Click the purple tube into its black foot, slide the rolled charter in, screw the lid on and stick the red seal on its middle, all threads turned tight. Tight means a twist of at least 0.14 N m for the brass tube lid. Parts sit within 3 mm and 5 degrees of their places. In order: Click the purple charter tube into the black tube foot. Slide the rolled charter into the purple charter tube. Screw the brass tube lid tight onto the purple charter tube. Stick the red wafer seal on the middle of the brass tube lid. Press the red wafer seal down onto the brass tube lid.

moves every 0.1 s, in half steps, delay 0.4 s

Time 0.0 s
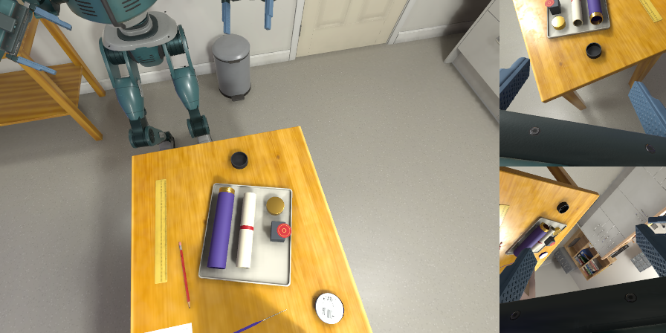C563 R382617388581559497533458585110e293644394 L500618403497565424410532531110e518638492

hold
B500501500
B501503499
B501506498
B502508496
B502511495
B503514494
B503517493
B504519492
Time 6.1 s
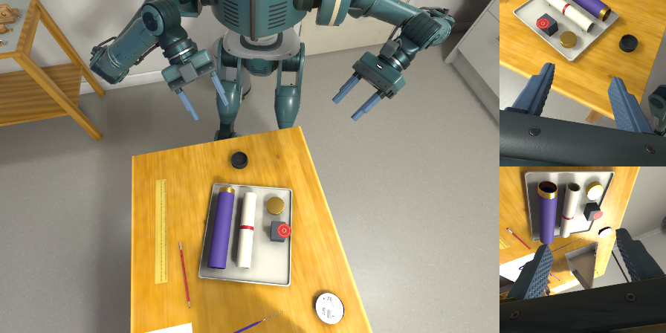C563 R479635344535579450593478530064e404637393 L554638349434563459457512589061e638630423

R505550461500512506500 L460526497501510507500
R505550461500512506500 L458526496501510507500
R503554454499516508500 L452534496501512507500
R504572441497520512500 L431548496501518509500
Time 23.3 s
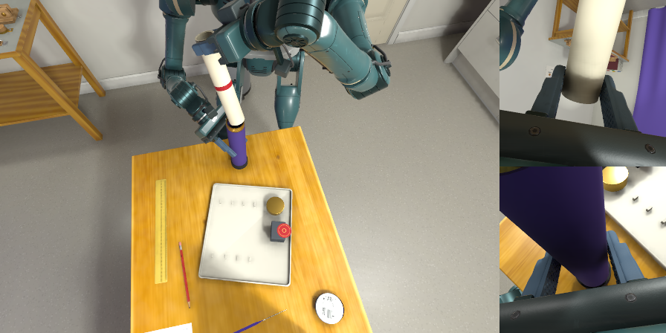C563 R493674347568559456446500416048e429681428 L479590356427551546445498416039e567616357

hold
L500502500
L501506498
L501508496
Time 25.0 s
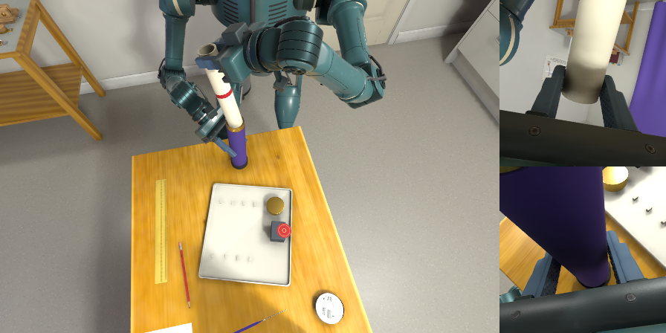C563 R493674347568558456446500416048e429681428 L479598355425545548446500416039e568624358

L506504496501500503500
L503502497501500503500
hold
hold
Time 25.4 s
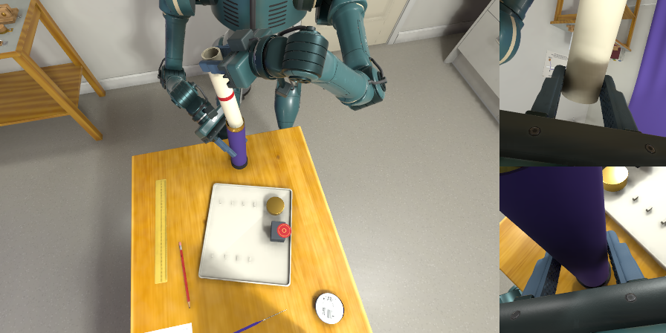C563 R493674347568559456446500416048e429681428 L480599354424542549446500416039e569626358

L502502501
L505504498501500503500
L511508494504500506500
L520514487508500512500
L528522483510500517500
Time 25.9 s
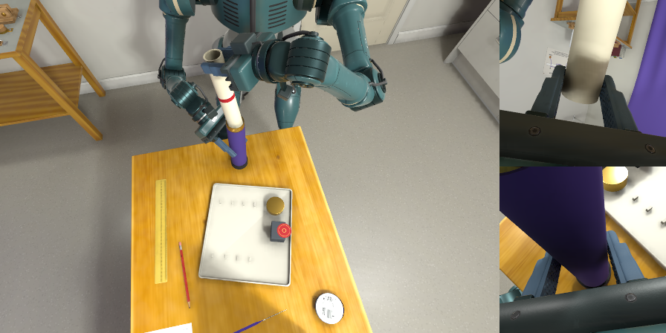C563 R493674347568559456446500416048e429681428 L481599354423541550446500416039e570627359

L528536483511500515500
L523550486508500512500
L513570490504500506500
L504588495501500503500
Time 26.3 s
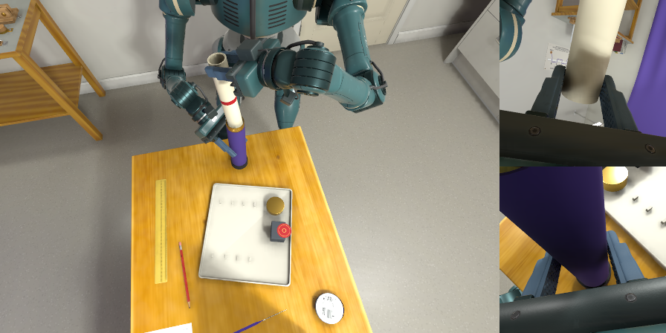C563 R493674347568559456446500416048e429681428 L484602352421533551446500416039e573633361

L500596500e508554529
L500594500
L500580500
L500564500
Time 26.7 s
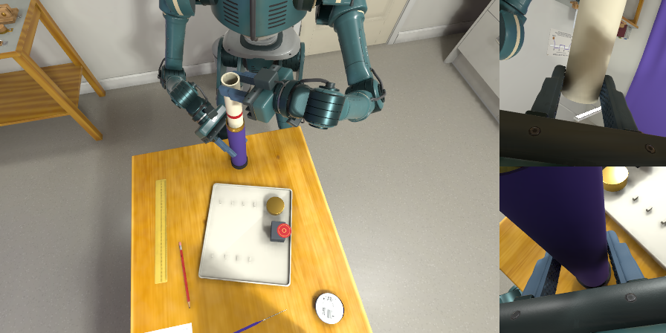C563 R493674347568559456446500416048e429681428 L488615349419525553446500416039e578645366

L500542500
L500524500
L500512500
hold
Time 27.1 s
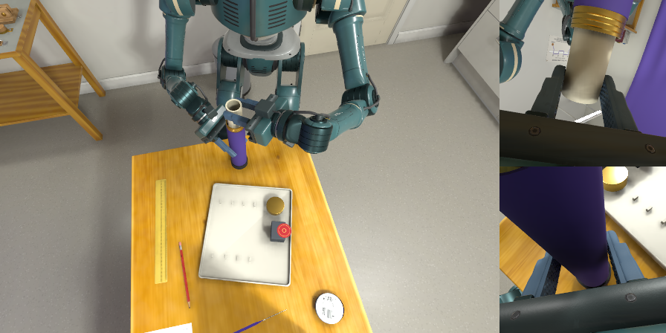C563 R493674347568559456446500416048e429682428 L488634349419524553445500416039e579653372

hold
hold
L500498500500500500525
hold
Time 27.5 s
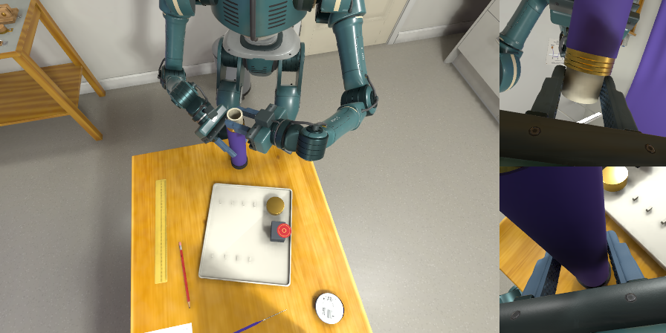C563 R493674347568559456446500416048e429682428 L488639349419524553445500416039e579655373

L500500500
hold
hold
hold
L503494499
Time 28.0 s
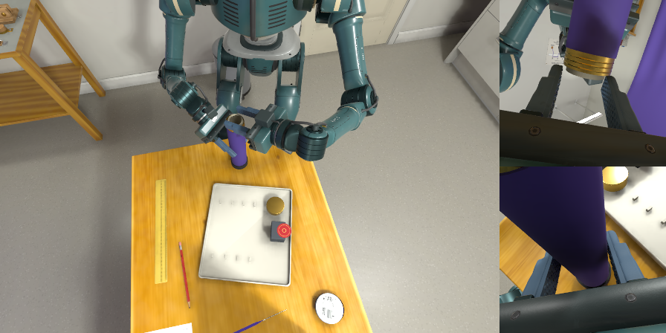C563 R493674347568558456446500416048e429682428 L488639349419524553445500416054e579654373

L509484495499500497500
L519476486491500490500
L529476475483502483500
L537488461473504472500
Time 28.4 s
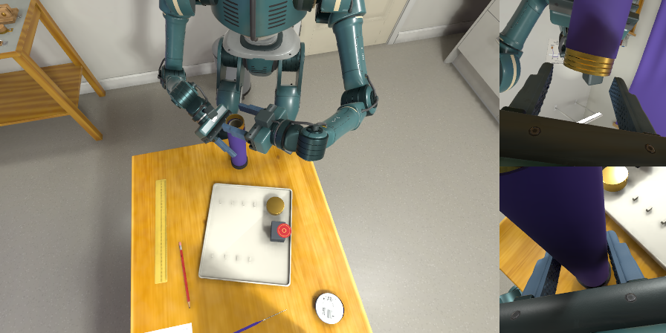C563 R493674347568559456446500416048e429682428 L489638349419524553445500416064e579654372

L544510449464504462500
L550536436458506455500
L554560425457508452500
L554578420459508451500
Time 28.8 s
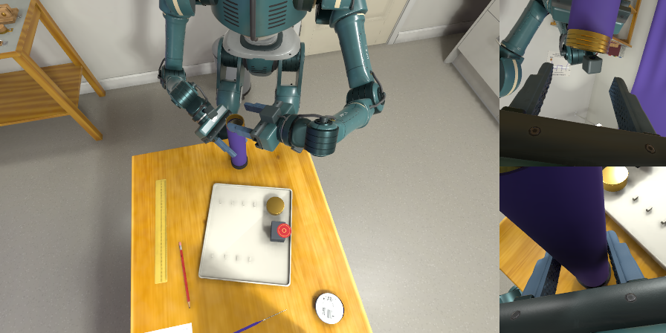C563 R493674347568559456446500416048e429682428 L495634343424542550444497417064e581645367

L554592420459508451500
L549600427461510452500
L544604434462510450500
L537600446465510454500
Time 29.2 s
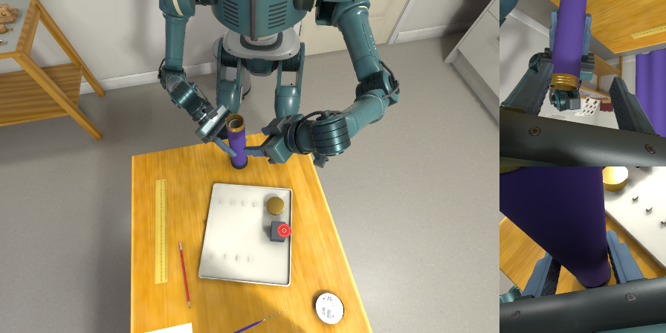C563 R493674347568559456446500416048e429682428 L507646327448578534437492422064e581631362

L527592459469510459500
L517574474476508469500
L509550489486504481500
L501526496493502491500
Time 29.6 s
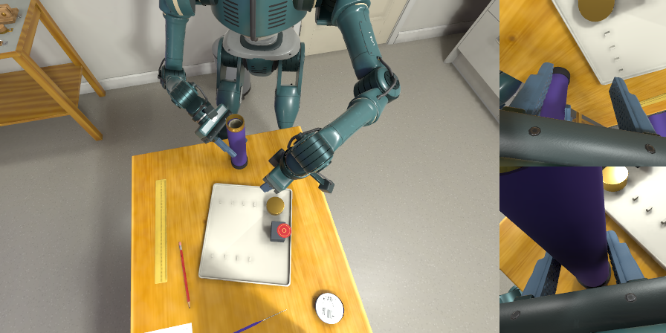C563 R493674347568559456446500416048e429682428 L517668313483598512429496430064e578628360

hold
hold
hold
L500512500
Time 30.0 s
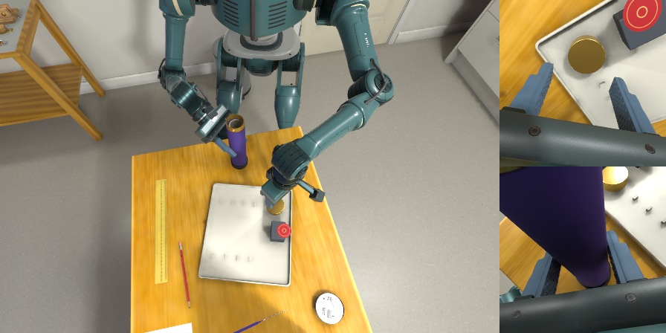C563 R493674347568559456446500416048e429682428 L520679309500600500426500433064e575630360

L498526499
L496546499
L494558498
L496558499
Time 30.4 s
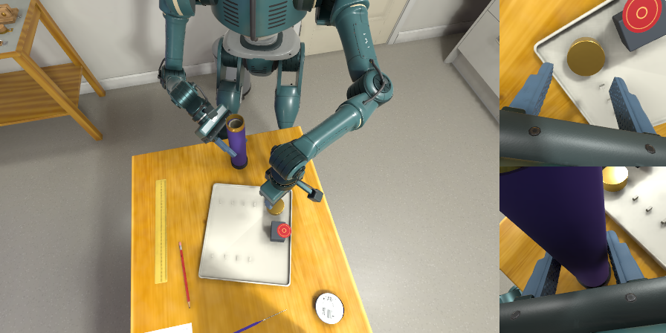C563 R493674347568559456446500416048e429682428 L520680309500600500426500433064e575631360

L498550499
L500534500
L500518500
hold
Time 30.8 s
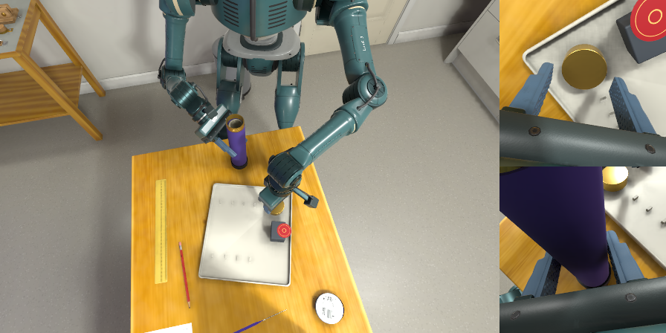C563 R493674347568559456446500416048e429682428 L519692309500600500426500433064e573635361

hold
L500500500
hold
L500500500500498500460
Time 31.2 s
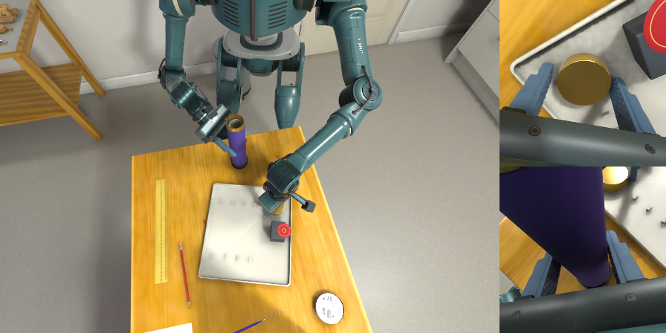C563 R493674347568559456446500416048e429682428 L519697308500600500426500433064e572637362

L500500500500498500460
L500500500500500500460
L500500500500500500460
L500498500500500500490
L500486500500500500490
L497468501500500500490
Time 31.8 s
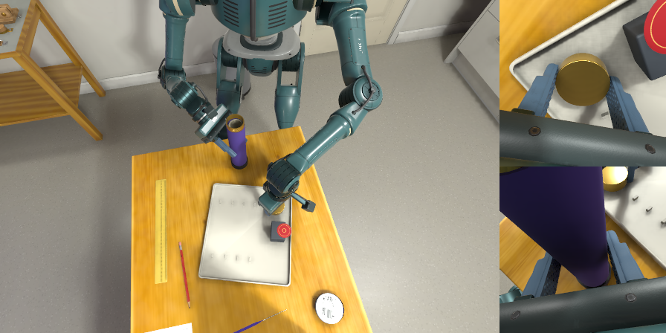C563 R493674347568559456446500416048e429682428 L519697308500600500426500433053e572637362

L494442509500496500500e508486497
L489420517500494500500
L480406529500492500500
L471400540500492500500
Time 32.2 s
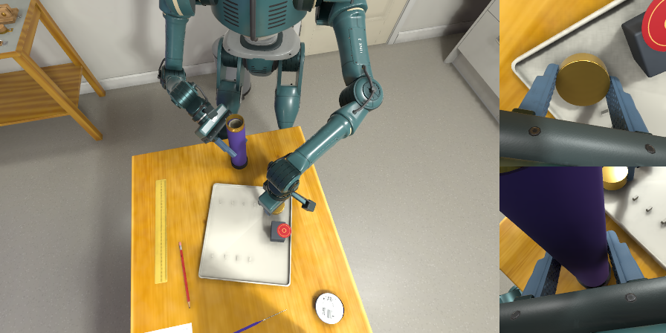C563 R493674347568559456446500416048e429682428 L519694309500600500426500433053e573636362

L465400549502492501500
L461402553503492499500e495436485
L457406558503492499500e496408483
L456408562502492501500e494404489
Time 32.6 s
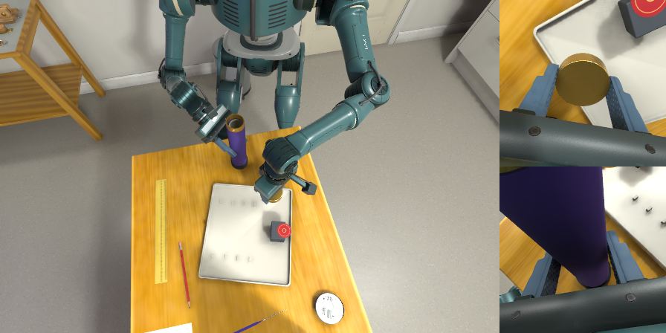C563 R493674347568559456446500416048e429681428 L514674315500600499430499428053e574630360

Re499498502 L454410566502492501500e484408496
L452414567503492499500e474410500
L449426568503490499500e466422504
L452440567500488500500e468446504
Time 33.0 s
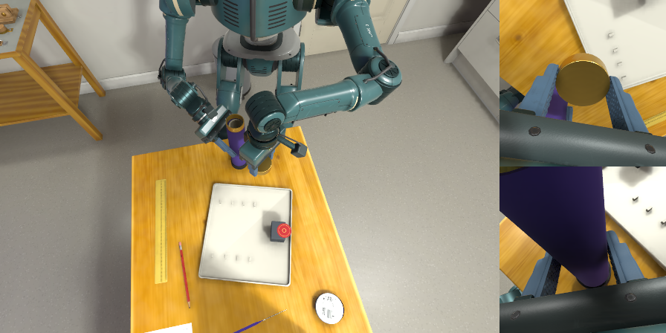C563 R493674347568559456446500416048e429682428 L505653327500600499435499424053e573613357

L459468559500488500500e474462505
L466494547502490501500e481470505
L478512528502494501500e486484503
L490516513500496500500e494502500
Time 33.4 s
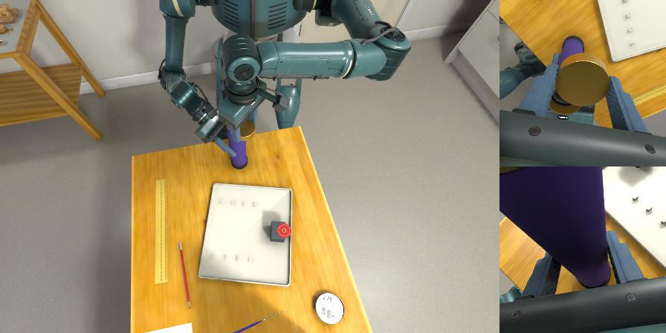C563 R493674347568559456446500416048e429682428 L495636341500600499441499419053e567597358

L496510505
L500504500
hold
hold
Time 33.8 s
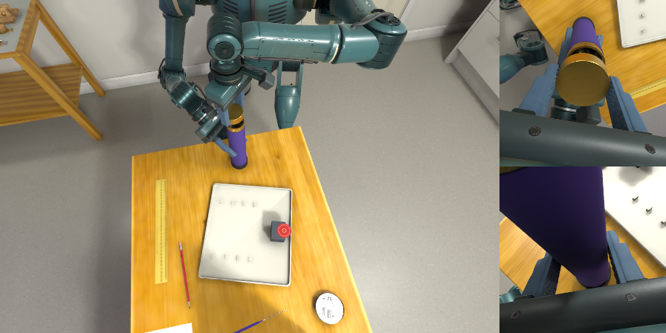C563 R493674347568559456446500416048e429682428 L490637348500600499446500416053e564594358

hold
L501502496
L504506495502500501500
L505508493
L505508493
L504508495
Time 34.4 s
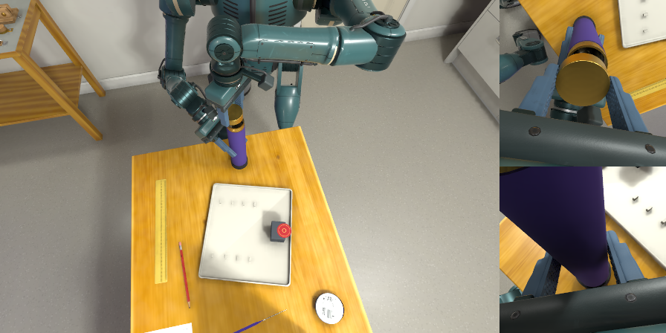C563 R493674347568559456446500416048e429682428 L490638348500600499446499416053e564594358

L503510497
L503510499
L500510500
L500510500
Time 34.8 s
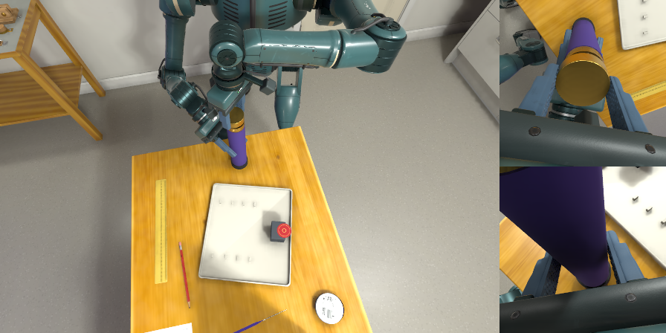C563 R493674347568559456446500416048e429682428 L491640347500600500446500416053e565595358

L500510500
L500510500
L500500500
hold
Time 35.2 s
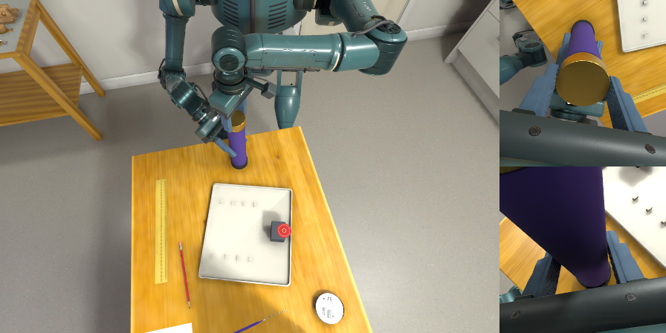C563 R493674347568559456446500416048e429682428 L491642347500600500446500416053e566597358

hold
hold
hold
hold
L501500498500546500500
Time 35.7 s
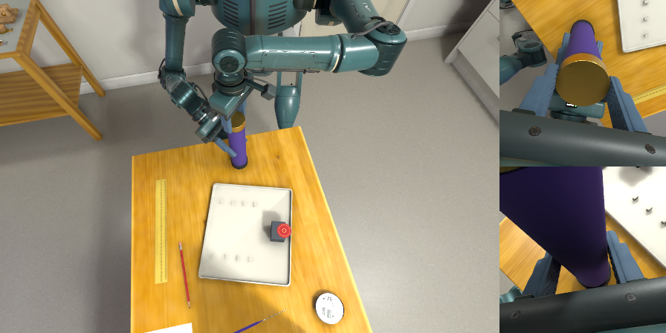C563 R493674347568559456446500416048e429682428 L491643347499600500446500416053e566597358

L501502498498590499500
L501502498497602501500
L500502500497602501500
L501502498497604501500
L501502498497606501500
L501502498497604503500
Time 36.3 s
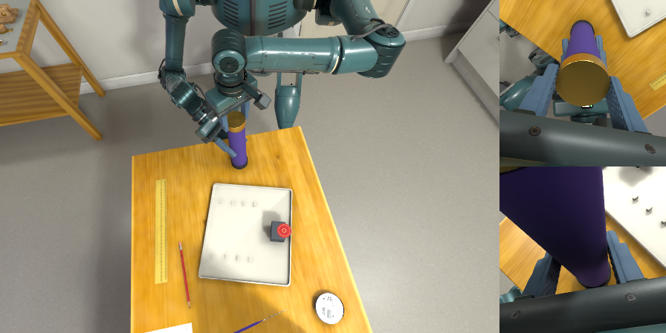C563 R493674347568559456446501416048e429682428 L491643347500600501411500455053e565598357

L501502498495604502500
L501502498497604503500
L501502498497604501500
L501502498497604503500
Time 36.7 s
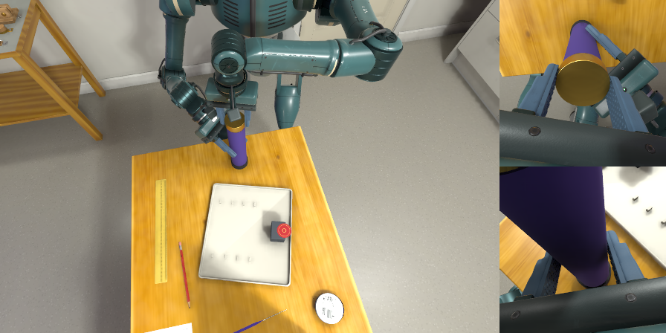C563 R493674347568559456446500416048e429682428 L491643347500600501405500533053e565600357

L499502497497604503500
L499502497497604503500
L499502497497604503500
L500502500495604502500
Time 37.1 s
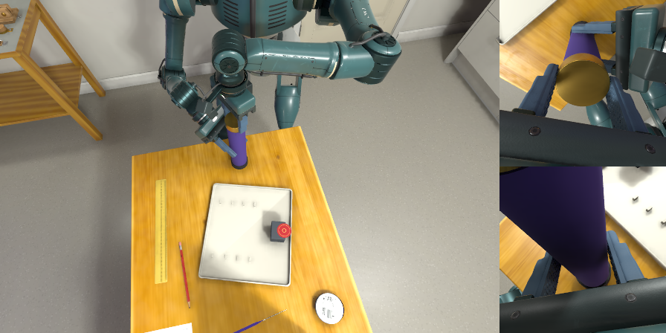C563 R493674347568559456446500416048e429682428 L491643347500600500457499590053e565602357

L501502498495604502500
L499502497497604503500
L499502497497604503500
L499502497497604503500
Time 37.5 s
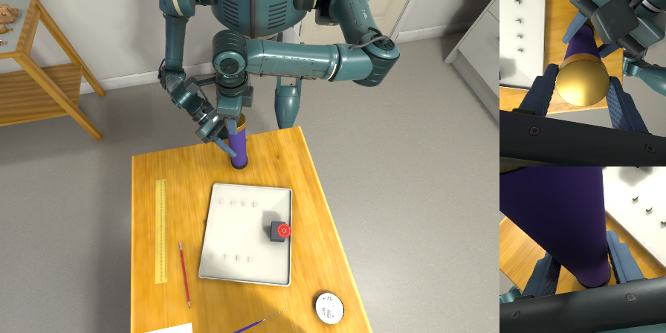C563 R493674347568559456446500416048e429682428 L491643347500600501535500594053e565603357

L499502497496602505500
L499502497496602505500
L499502497498604506500
L498502499499604504500e506496500
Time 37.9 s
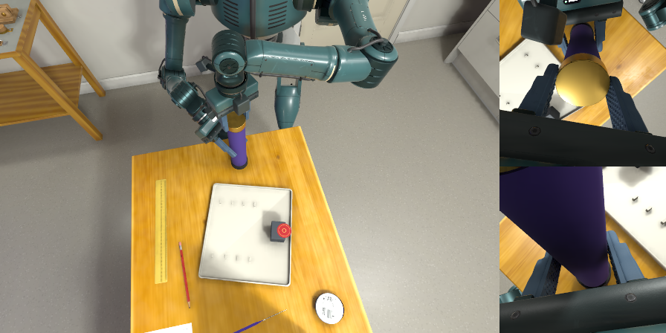C563 R493674347568559456446500416048e429682428 L491643347500600501592499540053e564604357

L498502499499604504500e510480502
L498502499499604504500
L498502499499600504500
L498502499500582504500
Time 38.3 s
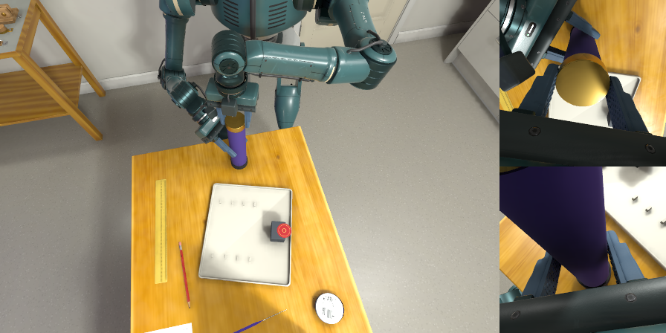C563 R493674347568559456446500416048e429681428 L491643347500600501593500463053e564604357

L500502500501558503510
L500502500501532503500
hold
hold
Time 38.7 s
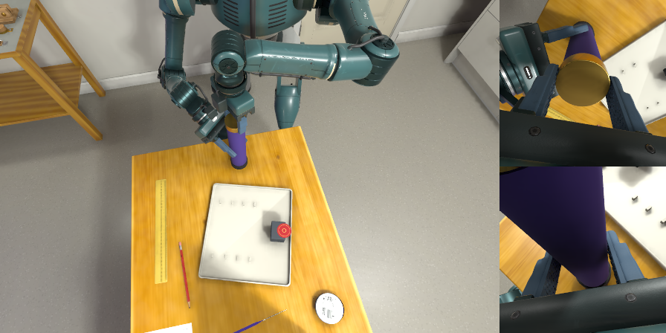C563 R493674347568559456445500416048e429681428 L491644347500600500544500410053e565603357

L499500502500492500500
L500500500500452500500
L500500500501410498500
L500500500503392499500
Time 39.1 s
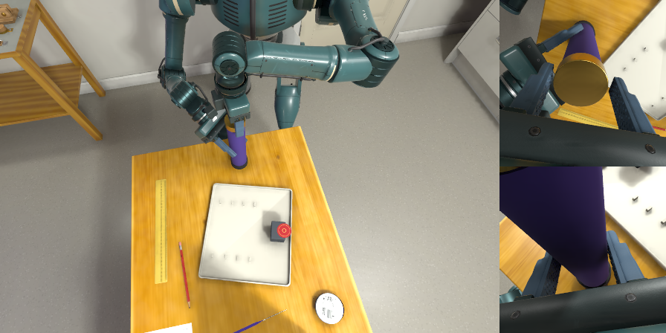C563 R493674347568559456446500416048e429681429 L491644347499600501531501405063e565603357

L499500502503390499500
L500498500503388499500e506486502
L500498500503388499500
L500500500503388499500
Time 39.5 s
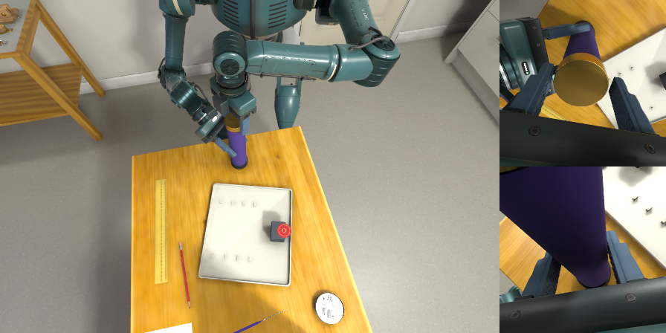C563 R493674347568559456446500416048e429681429 L491644347499600500577501437063e565603357

L500500500503390499500
L500500500503390499500
L500500500501388498500
L500500500501388498500
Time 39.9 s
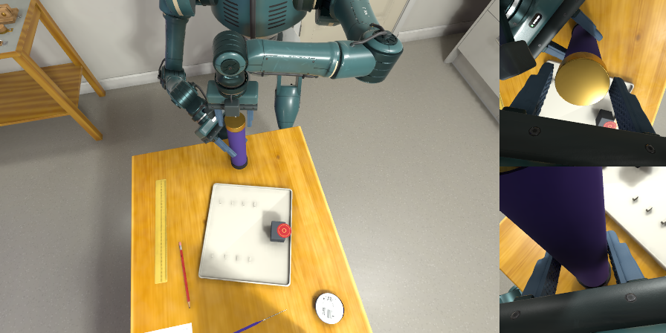C563 R493674347568559456446500416048e429682428 L491644347499600500598501517063e566600357

L499500502503388499500
L500500500503388499500
L500500500503388499500
L500500500503388499500
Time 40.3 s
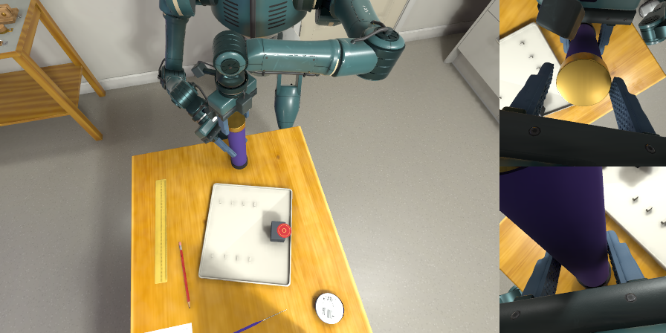C563 R493674347568559456446500416048e429682428 L491644347499600499552501586063e566599357

L500500500503390499500
L500500500501390498500
L500500500501392498460
L499500502503412499460
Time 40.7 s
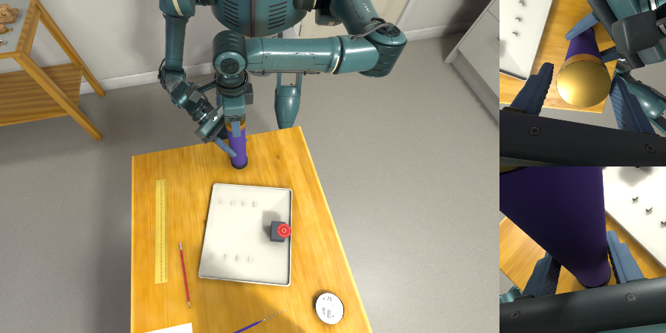C563 R493674347568559456446500416048e429682428 L491644347499600500469500595063e566597358

L499500502503438499460
L500500500501466498490
L500500500500488500490
L500500500500498500490
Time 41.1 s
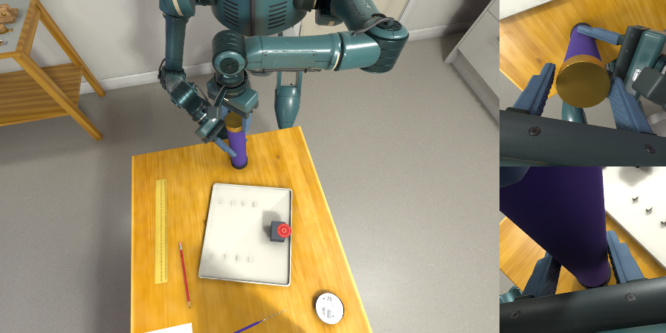C563 R493674347568559456446500416048e429682428 L491644347500600500411500546054e566595358

hold
hold
hold
L500500500500548500500
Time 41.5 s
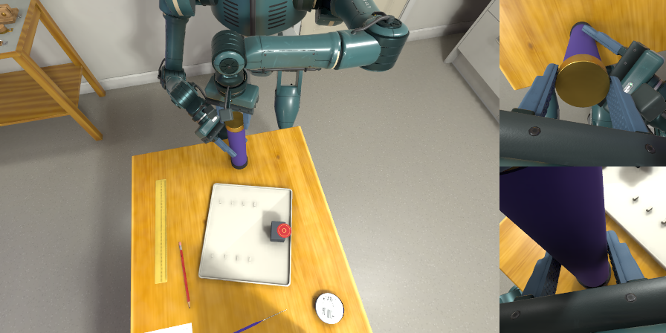C563 R493674347568559456446500416048e429682428 L491644347500600500405500532053e566594358

L500500500499596502500
L500502500499610502500
L502500501497610501500
L501500498497612501500
L501502498497612501500e498502499
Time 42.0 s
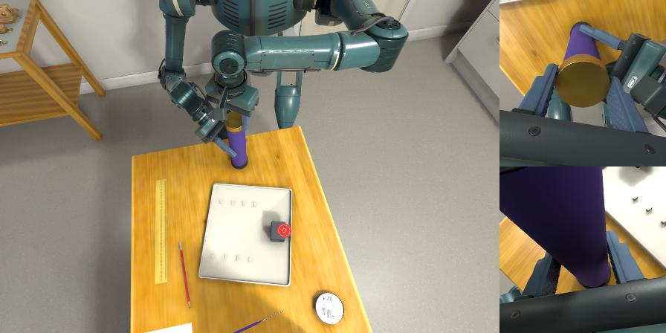C563 R493674347568558456446500416048e429682428 L491644347500600500423500563053e566596358

L501500498497610501500
L501502498497610501500
L501502498497612501500
L501502498497612501500
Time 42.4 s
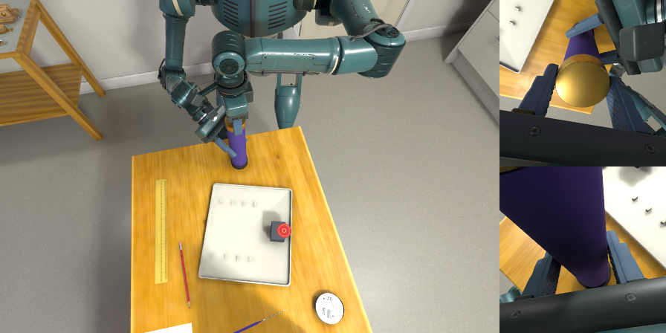C563 R493674347568559456446500416048e429682428 L491644347500600500497500600053e566598357

L501502498497612501500
L501500498497612501500
L501500498497612503500
L501502498497610503500
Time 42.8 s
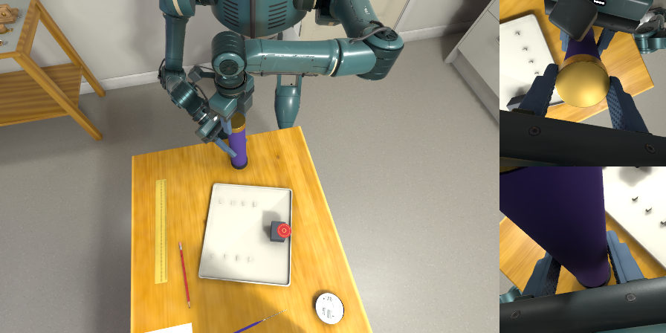C563 R493674347568559456446500416048e429682428 L491644347500600501573499568053e565600357

L499502497497612503500
L499502497497612503500
L499502497497612503500
L501500498497606503500
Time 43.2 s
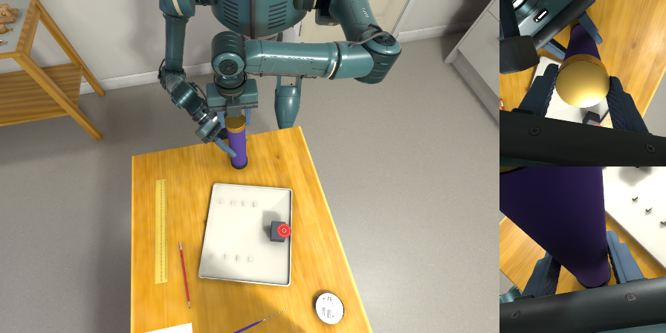C563 R493674347568559456446500416048e429682428 L491644347501600500599500489053e565602357

L499500497497588501500
L498500499499562502510
L498500499499534502509
L500500500
